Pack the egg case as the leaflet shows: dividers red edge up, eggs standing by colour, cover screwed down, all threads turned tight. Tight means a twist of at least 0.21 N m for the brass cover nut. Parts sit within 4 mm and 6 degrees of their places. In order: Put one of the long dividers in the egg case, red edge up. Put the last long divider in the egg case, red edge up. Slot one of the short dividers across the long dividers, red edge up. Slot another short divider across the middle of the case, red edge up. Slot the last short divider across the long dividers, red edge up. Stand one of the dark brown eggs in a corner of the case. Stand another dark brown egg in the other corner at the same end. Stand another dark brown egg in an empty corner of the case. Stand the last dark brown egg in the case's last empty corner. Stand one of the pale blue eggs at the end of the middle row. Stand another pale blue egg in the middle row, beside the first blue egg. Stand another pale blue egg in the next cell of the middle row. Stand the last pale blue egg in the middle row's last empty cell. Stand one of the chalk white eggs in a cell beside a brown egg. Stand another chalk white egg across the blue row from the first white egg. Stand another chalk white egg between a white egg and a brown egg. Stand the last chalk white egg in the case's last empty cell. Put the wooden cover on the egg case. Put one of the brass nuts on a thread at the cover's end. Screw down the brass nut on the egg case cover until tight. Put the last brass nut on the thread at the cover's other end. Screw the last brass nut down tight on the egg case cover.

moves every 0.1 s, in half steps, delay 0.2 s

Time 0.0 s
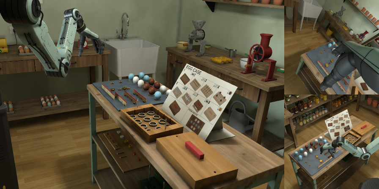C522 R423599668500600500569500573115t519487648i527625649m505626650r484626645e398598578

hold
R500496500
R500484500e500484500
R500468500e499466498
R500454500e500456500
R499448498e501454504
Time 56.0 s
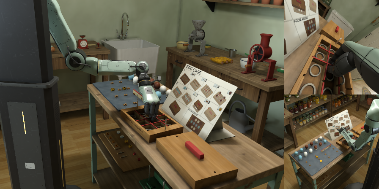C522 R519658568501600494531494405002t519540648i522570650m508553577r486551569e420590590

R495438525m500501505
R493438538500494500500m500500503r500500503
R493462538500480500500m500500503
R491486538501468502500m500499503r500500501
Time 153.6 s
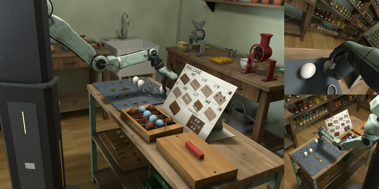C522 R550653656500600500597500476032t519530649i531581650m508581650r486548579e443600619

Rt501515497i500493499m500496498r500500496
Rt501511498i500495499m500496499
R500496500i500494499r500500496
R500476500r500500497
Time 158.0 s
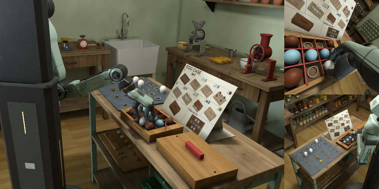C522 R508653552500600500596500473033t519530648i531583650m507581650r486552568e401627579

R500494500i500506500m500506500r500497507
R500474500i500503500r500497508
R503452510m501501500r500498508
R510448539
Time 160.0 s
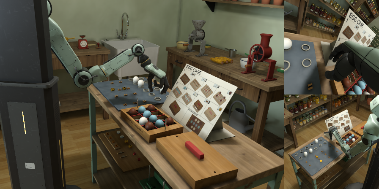C522 R530642632500600499597500475046t519523648i531589650m508589650r486548579e427616606

R527500600
R527500600
R526498597
R524498585501498497500
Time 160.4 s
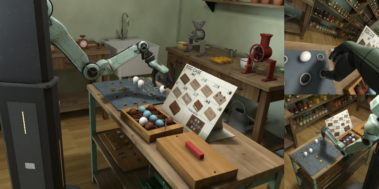C522 R536642655499600500597501475046t519523648i531589650m508589650r486548579e435607619

R519502567
R511514543
R506520519
R502514506
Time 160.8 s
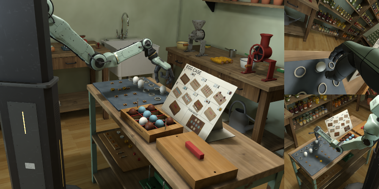C522 R541643673500600499597500476046t519523648i531589650m508589650r486548579e440598628

hold
hold
R500516500t500502500i500498500m500498500
R500532500i500499500m500499500
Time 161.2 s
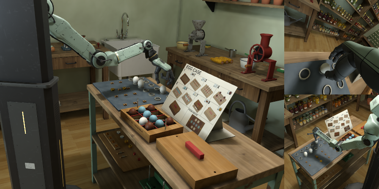C522 R541645674500600500597500476046t519523648i531589650m508589650r486548579e440598628

R500536500t501507499i500497499m500497499r500500499
R500530500t500502500i500497500m500498500r500500501
R500520500i500499500m499500500
R500510500t500503500i500498500m500498500r500500499
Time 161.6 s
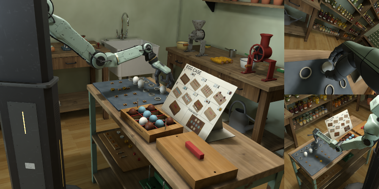C522 R541651674500600500597500476040t520527648i531586650m508587649r486548579e440599628

Rt500499500i500499500m500499500r500501500
Rt500501500m500499500r500500499
Rt500506499i499497499m500497499r500500499
Rt500499500i499500500m500500501r500500501
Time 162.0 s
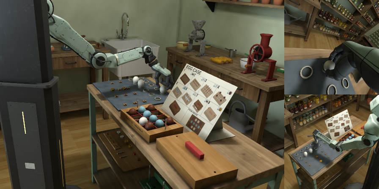C522 R542653674500600500597500476038t520528648i531585650m508585649r486549579e440599627

Rt500504500i500498500m500498500r500500499
Rt501507499i500496500m500497500r500500497
R499496498t501514497i500493499m500493498
R499478498r500500496
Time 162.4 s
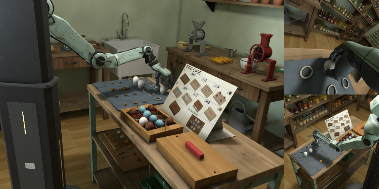C522 R542653674500600500597500476033t520531648i531583650m508583649r486549578e440599627

R499454498t501512497i499492498m500493498r500500497
R497430490r500500497
R494418475i499492498r500501497
R491438444r500501497
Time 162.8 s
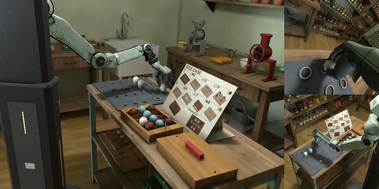C522 R541644673501600500597499476030t520533648i531582650m508582649r486549574e440599627

R486466416t501512497r500501497
R484486400499502503500
R483496398r500501497
R483502398
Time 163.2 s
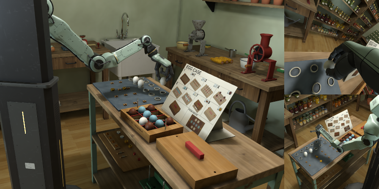C522 R539635659501600500597499476030t520533648i531582649m508581649r486550570e437606619

R483502398
R485500398
R487500397500502500500
R491502396
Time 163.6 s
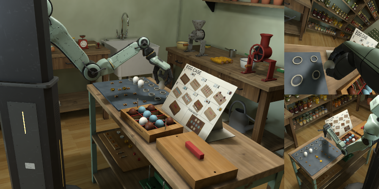C522 R535634637501600500597499476030t520533648i531582649m508581649r486551568e432613607

R491502398499502503500
R494500399
R496500399
R498500398
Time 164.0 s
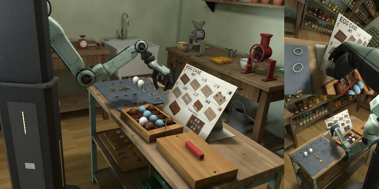C522 R533635614500600500597500474030t520533648i531582649m508581649r486551568e428617597

R499498398500502500500
R502498399
R502500399498502501500
R501500401
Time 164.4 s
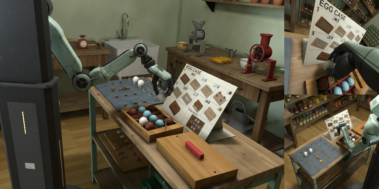C522 R533635588500600501597500474030t520533648i531582649m508581649r486551568e427618588

R501504408
R500522433
R500540460499502498500
R499542484
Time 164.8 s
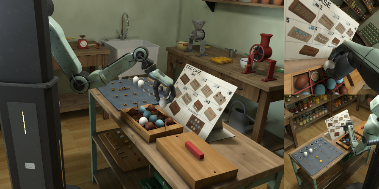C522 R533636570500600500596501473030t520533648i531582649m508581649r486551568e426618581

R499532498
R500516500
R500504500
hold
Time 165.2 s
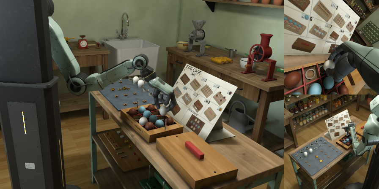C522 R533644567500600500596500473030t520533648i531582649m508581649r486551568e424620580

hold
R498518501
R498534501
R498536501
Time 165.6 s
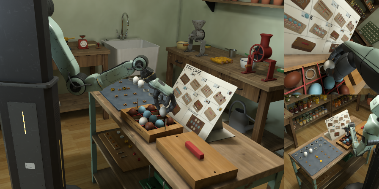C522 R533644567500600500596500473030t520533648i531582649m508581649r486551568e423620580

R500530500t500509498i499494499m500496499r500501500
R500522500t500503500i500498500m500498500
R500512500t500499500i500501500m500501500r500499500
R500504500r500499500
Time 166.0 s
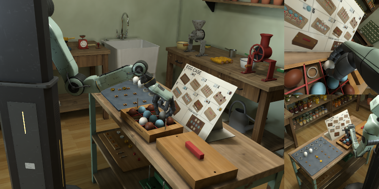C522 R533652567500600500596500473030t520533648i531582650m508582649r486551568e421621581

Ri500501500m500501500
Rt500499500i500501500m500501500
Rt500497500i500503500m500504500
Rt500494500i500506500m500506500r500499503
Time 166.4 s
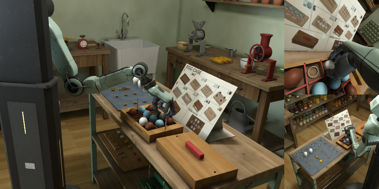C522 R533653567500600500596500473033t520531648i531583650m508583650r486550568e421621581

R500490500t500494500i500505500r500499506
R498468501i500502500r500498508
R496452514r500499507
R491450545r500500506
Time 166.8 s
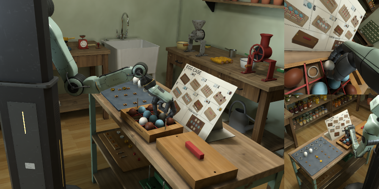C522 R533651567500600500596500473045t520525648i531589650m508588650r486549572e421621581

R485460574
R480480592r500500502
R479496601501498502500
R478500603
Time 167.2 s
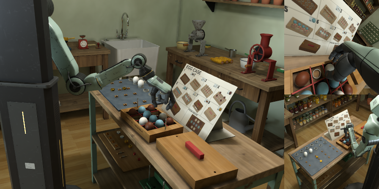C522 R530642581501600500596499472046t520524648i531588650m508589650r486549579e421621586

R478500603
R478500603500498500500
R478500603
R478500603
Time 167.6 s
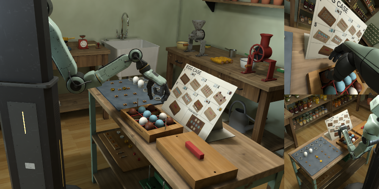C522 R526642602500600500596500473046t520524648i531588650m508589650r486548579e418622593

R480500603
R479500601
R478500603
R478500603501498502500
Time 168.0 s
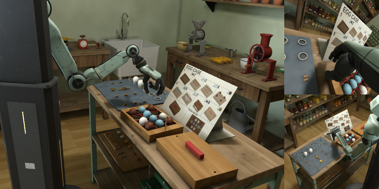C522 R521642625500600499596499474046t520524648i531588650m508589650r486548579e418621601

R478500603
R478500603502498499500
R477500601
R477498601
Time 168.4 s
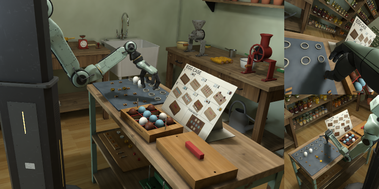C522 R516642648500600499597500474046t520524648i531588650m508589650r486548579e418619611

R478500603
R478500603500498500500
R480498603
R479498601503498501500
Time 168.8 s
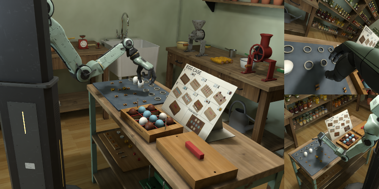C522 R511642671500600500597500475046t520524648i531588650m508589650r486548579e420614623

R479500594
R481500581
R486504563
R491516538
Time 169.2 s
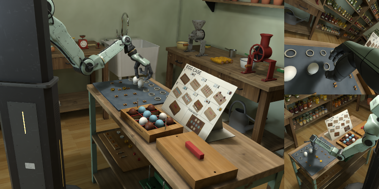C522 R506642694500600500597500476046t520524648i531588650m508589650r486548579e422607634

R497520516
R499510504
hold
hold
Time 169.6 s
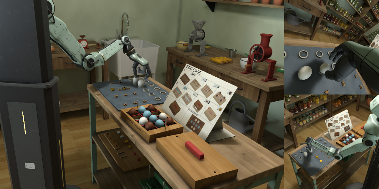C522 R505645700500600500597500476046t520524648i531588650m508589650r486548579e421605637

R498518501t500501500i500498500m500498500
R498534501i500499500m500499500
R498536501t500506500i500497500m500497500r500500498
R500530500t500501500r500500501
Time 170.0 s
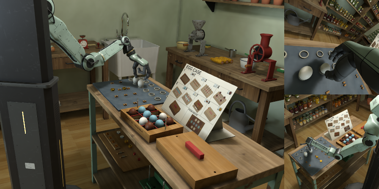C522 R505649700500600500597500476044t520525648i531587650m508588650r486548579e421606637

R500520500t500499500i499500500m499500500r500500501
R500510500t500503500i500498500m500498500r500501500
Rt500500501i500499500m500499500r500500501
Rt500499500i501500500m501500500r500499500
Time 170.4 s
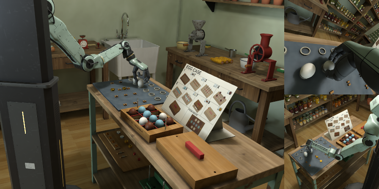C522 R505653700500600500597500476041t520526648i530586650m508586650r486548580e421606636

Rt500505499i500497499m500497499r500500499
Rt500501500i500499500m500499500r500500499
Rt500503500
Rt500498501i500501501r500500501
Rt500503500i500497500m500496500
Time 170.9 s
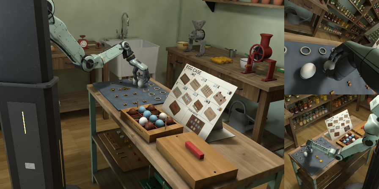C522 R505653700500600500597500476035t520529648i531583649m508584649r486549579e421606636

Rt500504500i500495500
Rt500505500i500495500m500496500
Rt500502500i500499500m500499500
Rt500508498i499497499m500497499r500500498
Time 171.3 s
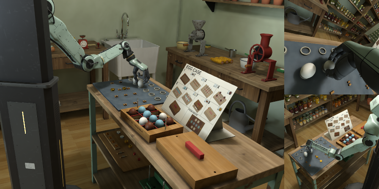C522 R505653700500600500597500476032t520530649i531581650m508581650r486549580e421606636

Rt501514496i499495498m500495498r500500496
R498496501t501515496i499493498m500494498
R500476500t501515496i499492498m499492497r500500496
R501450497t501514497r500500497
R502426485r500500497
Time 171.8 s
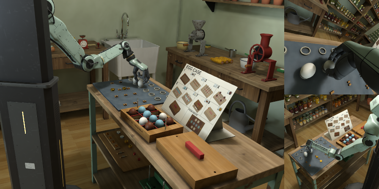C522 R504653700500600500597500476030t520532648i531581650m508581650r486549576e421606637

R504418467r500501497
R509438436
R513470408r500501497
R515490395
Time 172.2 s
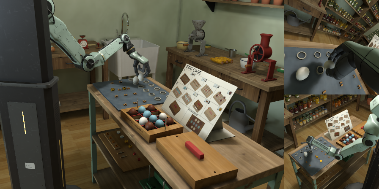C522 R506636692500600501597500476030t520532648i531581650m507581649r486549572e422607634

R515498393r500501497
R515500393498502501500
R515500395
R515500395r500501499
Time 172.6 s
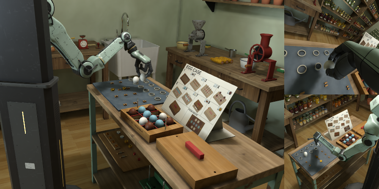C522 R508635672500600501597500476030t520532648i531581650m507581649r486550569e420615621

R515502395
R515500393
R513500395
R512500396
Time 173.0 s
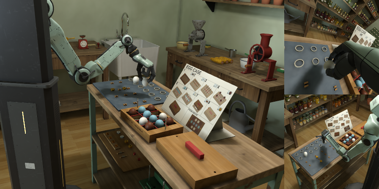C522 R512635648500600501597500475030t520532648i531581650m507581649r486551568e418619609

R511500394497502499500
R508498393
R505500394500502500500
R500500393
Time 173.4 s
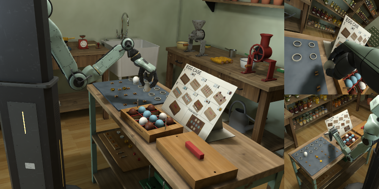C522 R514635625500600500597500475030t520532648i531581650m507581649r486551568e415622599

R498500394498502501500
R492498394
R484500396
R473500400
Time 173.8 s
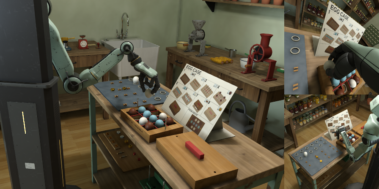C522 R514635601500600500597500474030t520532648i531581650m507581649r486551568e412624591

R463500402500502500500
R456498405
R452504412
R463522434
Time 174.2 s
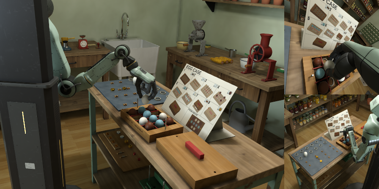C522 R508635578500600501596500473030t520532648i531581650m507581649r486551568e405626584

R477538459
R490542482t500514497m501493498
R496534495
R500518500
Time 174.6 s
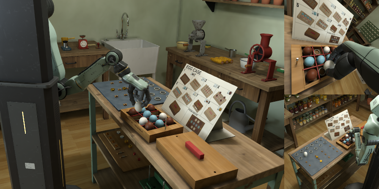C522 R500641565500600501596500473030t520532648i531581650m508581649r486551568e398628582

R500506500
hold
hold
R500516500
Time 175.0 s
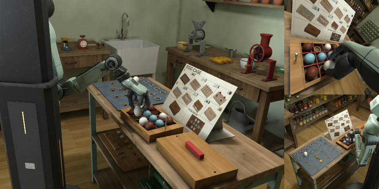C522 R500644565500600500596500473030t519532649i531581650m508581650r486551568e396628583

R500532500
R500536500
R500530500t501511498i499494499m500494498
R500522500t500504499i500498499m500498499
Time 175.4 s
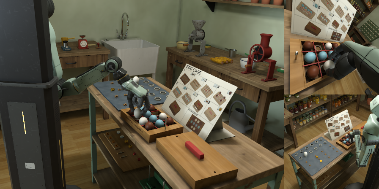C522 R500650565500600500596500473030t519532649i531581650m508581650r486551568e394629583

R500512500t500499500i500501500m500501500
hold
R498500501t500499500i500501500m500501500
Ri500501500m500501500
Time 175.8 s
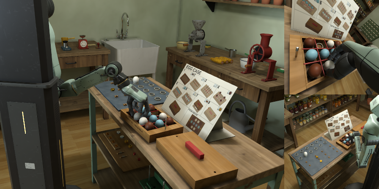C522 R501653565500600500596500473033t519530649i531582650m509582650r486551568e392629583

Rt500497500i500503500m500503500
Rt500493500i500507500m500507500r500499503
R500498500t500494500m500506500r500497507
R500478500t501496500i500503500m500503500r500497508
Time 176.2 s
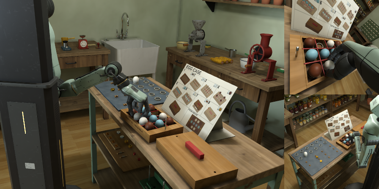C522 R500653565500600500596500473037t519529649i531584650m509584650r486551568e392629584

R501454502r500498508
R500434519r500500505
R499424542r500500503
R499442570r500500502
